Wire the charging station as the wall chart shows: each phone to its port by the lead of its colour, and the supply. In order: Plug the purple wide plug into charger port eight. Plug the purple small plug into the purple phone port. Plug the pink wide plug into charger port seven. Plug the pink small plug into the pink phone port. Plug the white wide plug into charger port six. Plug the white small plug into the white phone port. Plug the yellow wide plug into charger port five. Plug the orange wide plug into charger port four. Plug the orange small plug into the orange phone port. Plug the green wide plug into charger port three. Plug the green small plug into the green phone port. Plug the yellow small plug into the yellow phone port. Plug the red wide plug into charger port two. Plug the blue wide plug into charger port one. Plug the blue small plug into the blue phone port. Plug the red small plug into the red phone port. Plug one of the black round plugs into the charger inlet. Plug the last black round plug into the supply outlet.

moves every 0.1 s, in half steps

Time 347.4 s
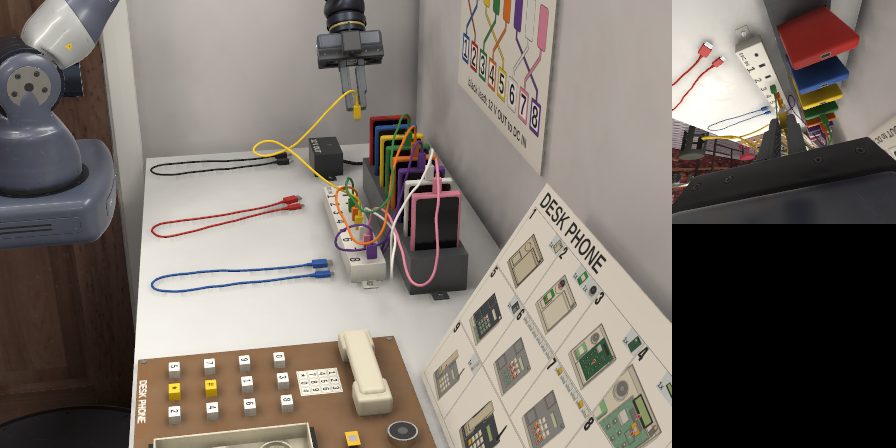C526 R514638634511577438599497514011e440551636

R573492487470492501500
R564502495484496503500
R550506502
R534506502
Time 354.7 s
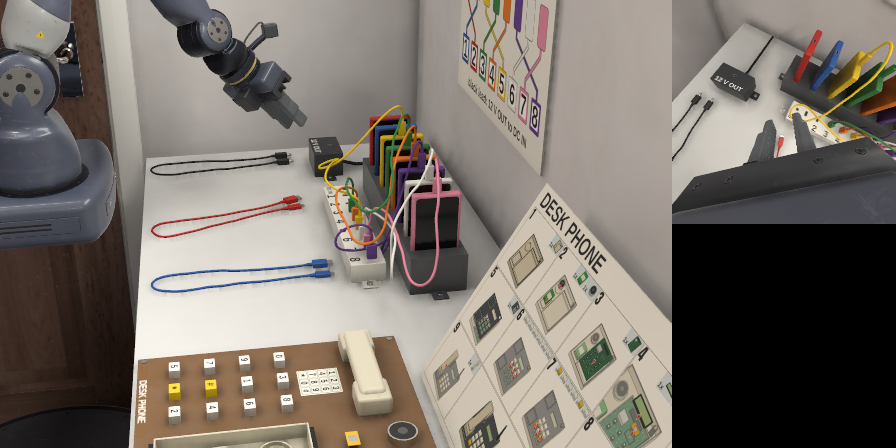C526 R485648641560575528569469435026e413529615

R482542501542526506500
R486552501540526510500
R488560501535522512500
R492562500521514511500
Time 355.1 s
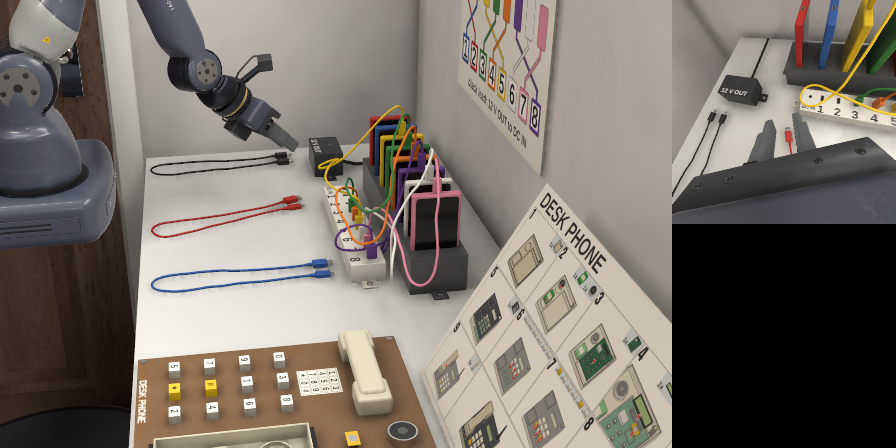C526 R482660641561570538556495418026e427536615

R494556498508506508500
R496542498
R498526498
hold
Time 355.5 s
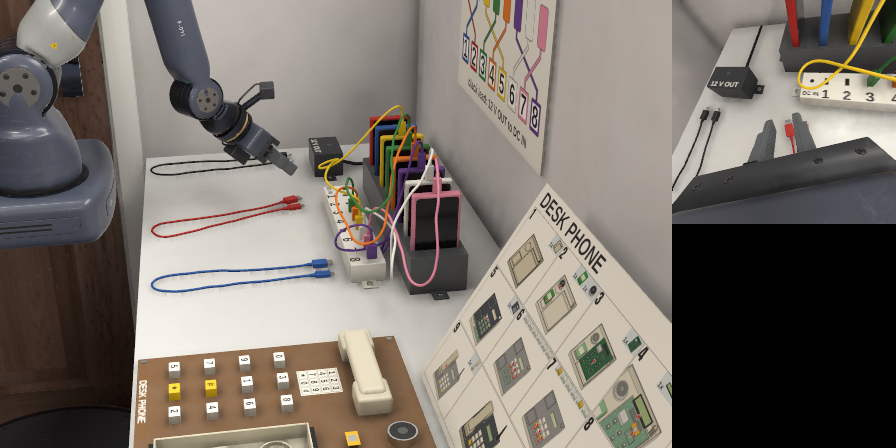C526 R481669641559570539554500416026e438543617

R500502500
hold
R498500498
hold
hold
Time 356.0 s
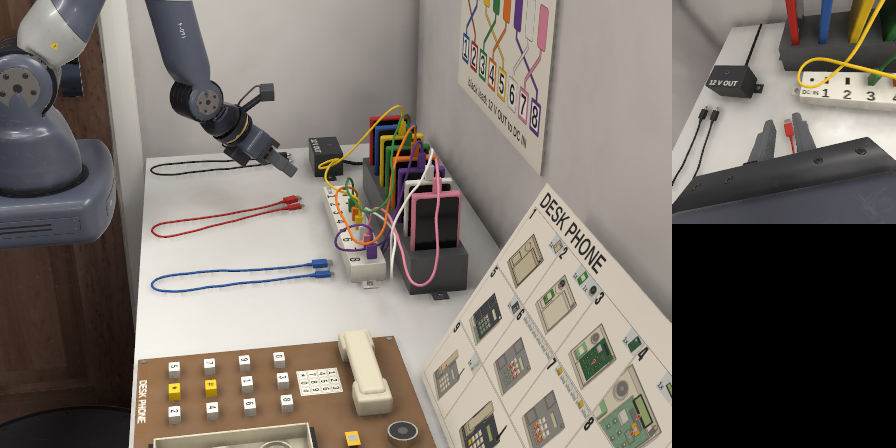C526 R481669641559571539554500416026e438544617

R500508500
R500520502
R500532502
R500540500500502500500
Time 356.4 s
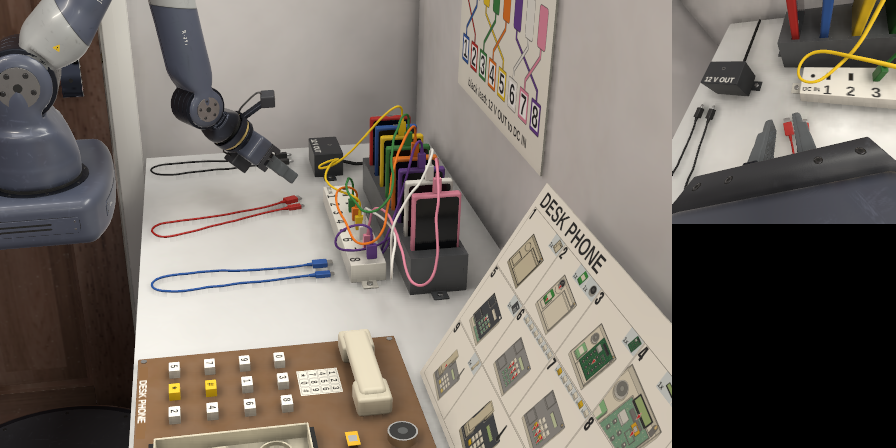C526 R481673642559571539554500416026e442548618

R500542500
R500540500500502500500
R498532500
R498526500
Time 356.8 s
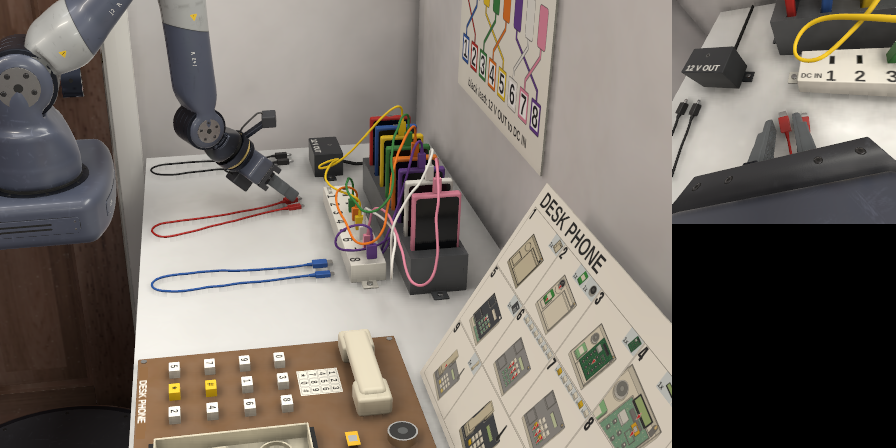C526 R481682642560571538553500415026e450556621

R498518498
R500516498500500502474
hold
R498518500
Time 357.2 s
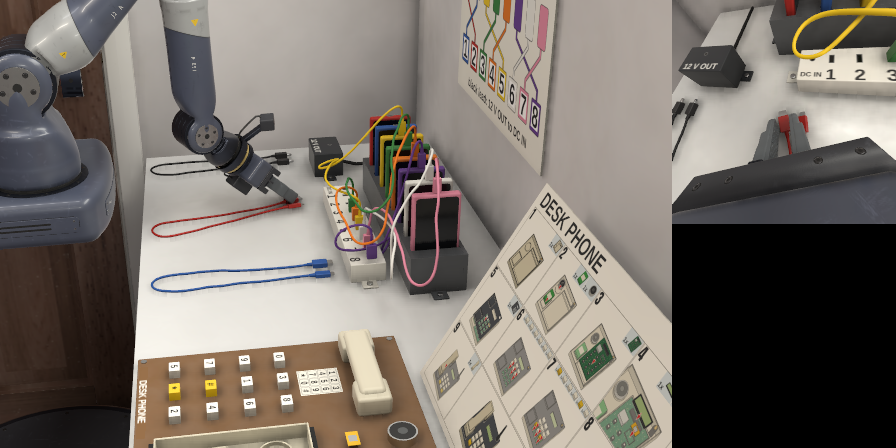C526 R482683642561570538553499415016e451558621

hold
hold
hold
R498506500
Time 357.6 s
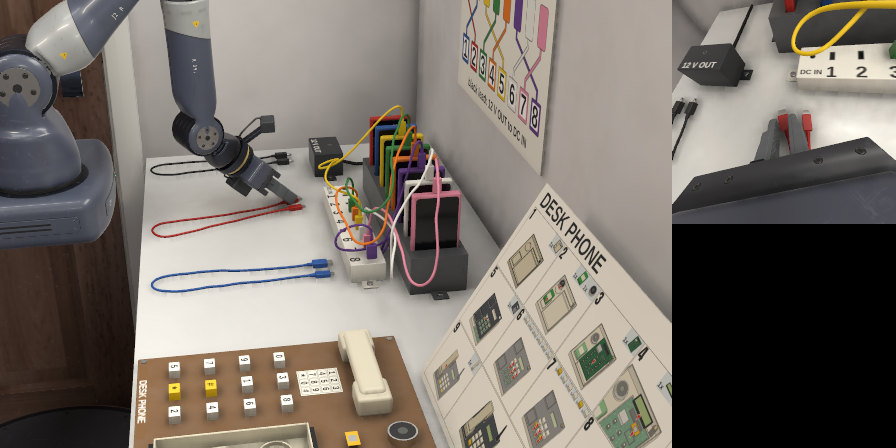C526 R482683642561570538553500415015e452558621

R498502500498500504510
R498502500500500502506
hold
R500498498
hold
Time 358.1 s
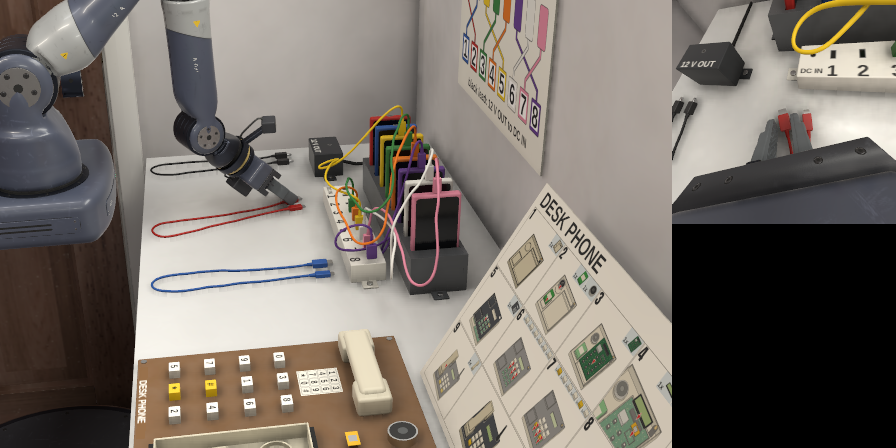C526 R482684642560570538553500415021e451558621

R500502498
R498506500
R498504500
hold
hold
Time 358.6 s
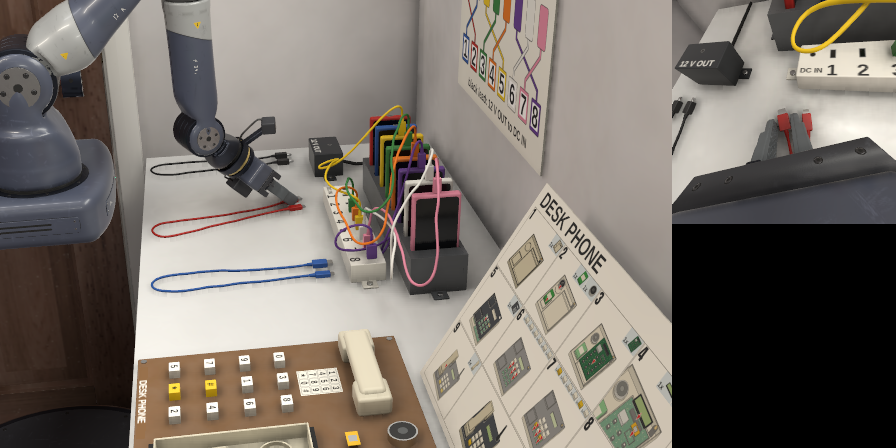C526 R482684642560570538553500415021e452559621

R498504500500500502479
hold
hold
hold
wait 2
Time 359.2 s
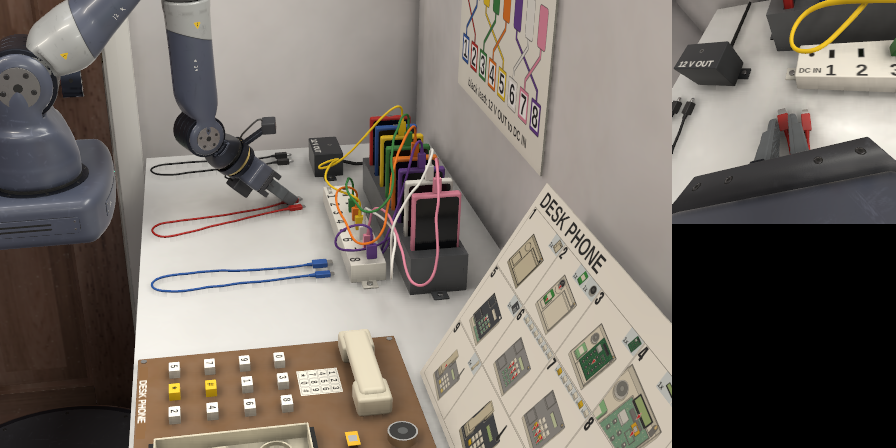C526 R482684641560570538553500415015e452559621

R498490504
R498474508498498502500
R503452514492490498500
R507442522484482497500
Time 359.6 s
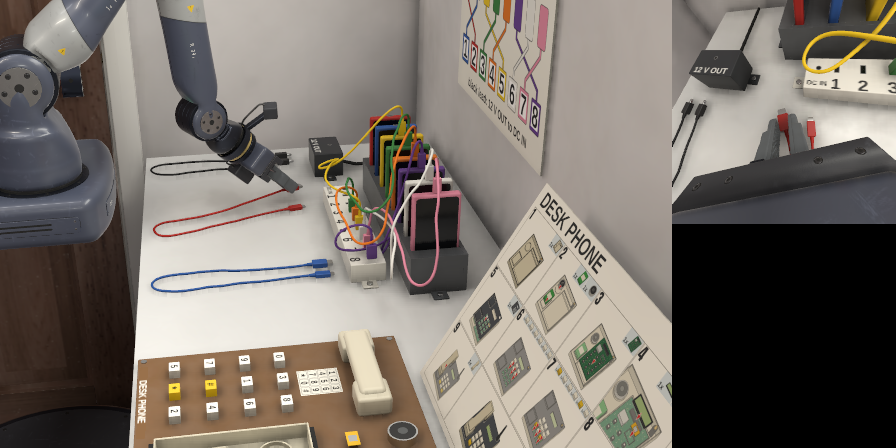C526 R482677644559572538557496418015e446552621

R507454524472474499500
R509470524462466502500
R509482518462468504500
R509486516464472506500
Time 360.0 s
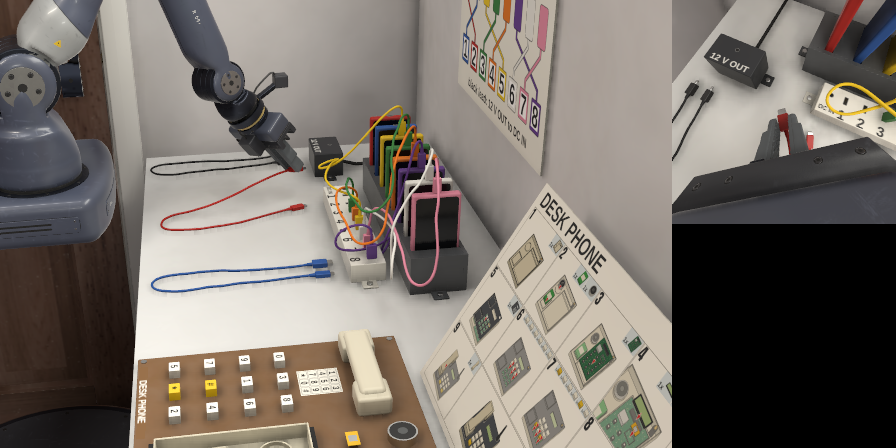C526 R484671648550582530574478437015e435542624

R509488514466474506500
R509490512470478503500
R508492510472480503500
R506494510474480505500
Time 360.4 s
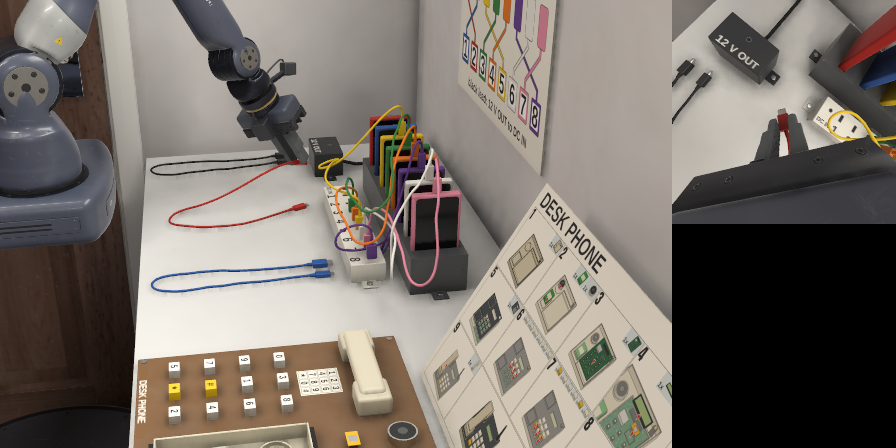C526 R486670651543588518584468457015e430540627

R507494512472480505500
R509492512468478507500
R513492511462476508500
R515492511458476508500
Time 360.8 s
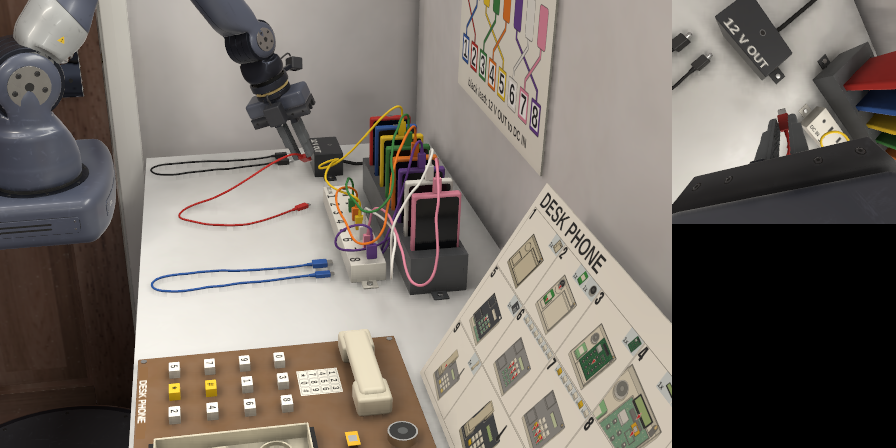C526 R489668654537593501591464481015e429541631

R519490513454476510500
R521490511451476512500
R524492507447478512500
R526494501447482514500
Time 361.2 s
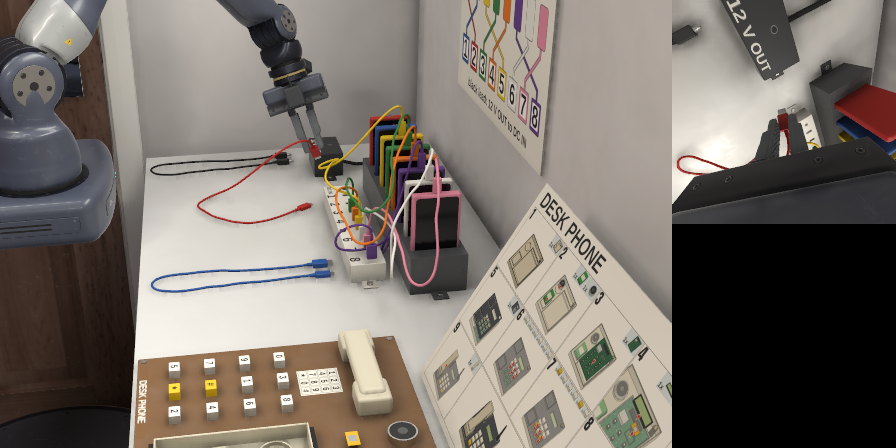C526 R494666656530591471595471510015e431547641

R528498493447488516500
R529500483445492519500
R527502475449498518500
R525504469457504516500
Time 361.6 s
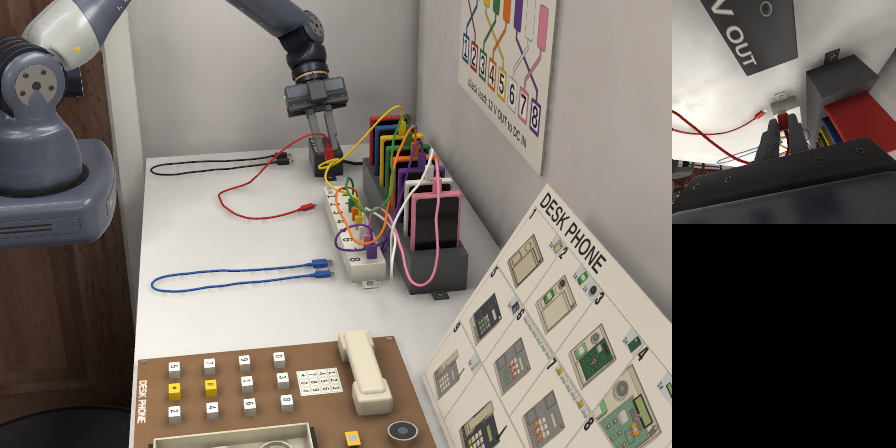C526 R500666653522579442597489521015e439560651

R522506457472506511500
R518508445486506505500
R511506437
R505504440498500500500
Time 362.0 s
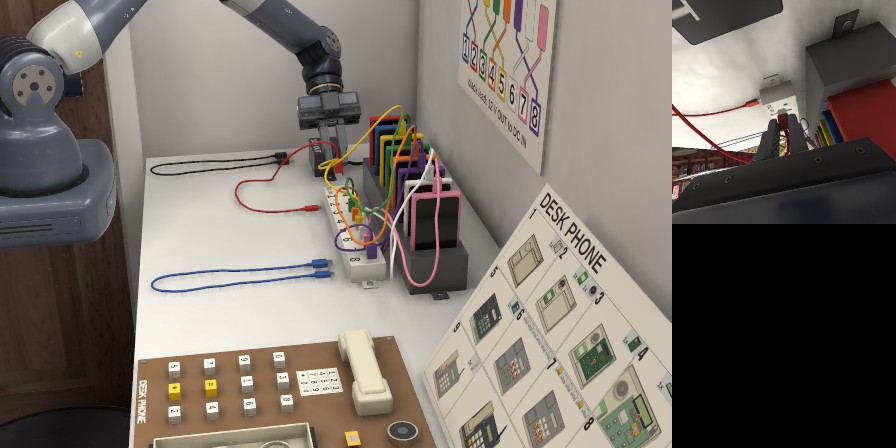C526 R504668641515571431598497518015e445567650

R505502442
R506502448
R504500458
R503500468
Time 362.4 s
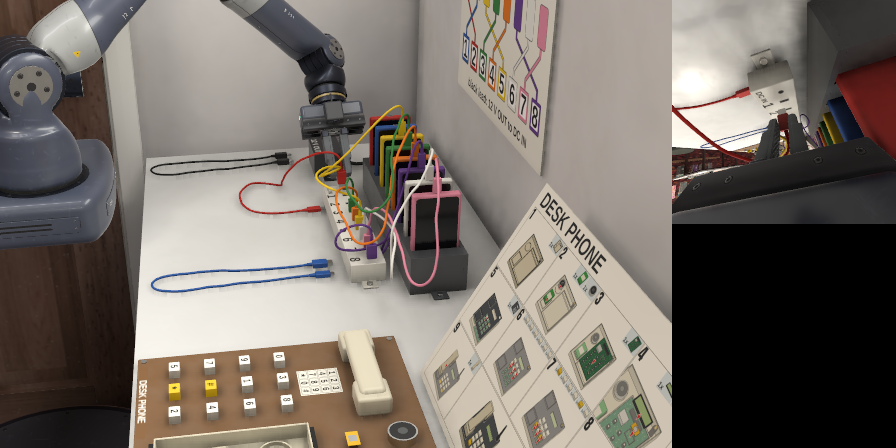C526 R506669631515571431598497519015e447564644

R501500476
R501500484
R500498492
hold
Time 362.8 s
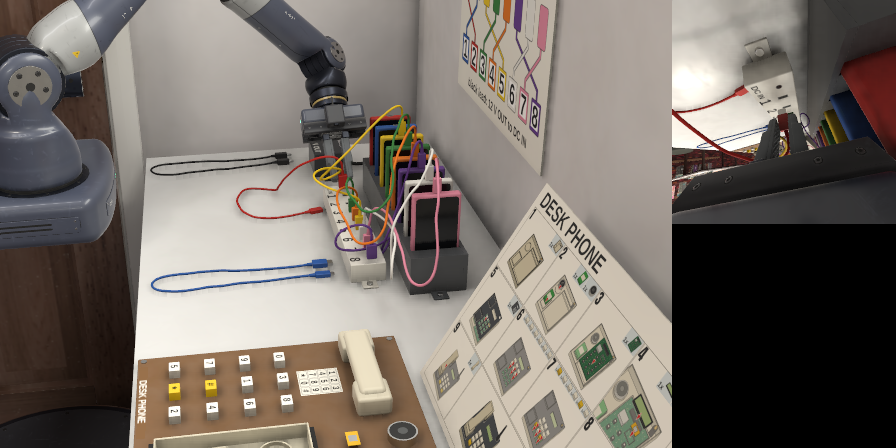C526 R506669628515571431598497519015e448564643

hold
hold
hold
hold
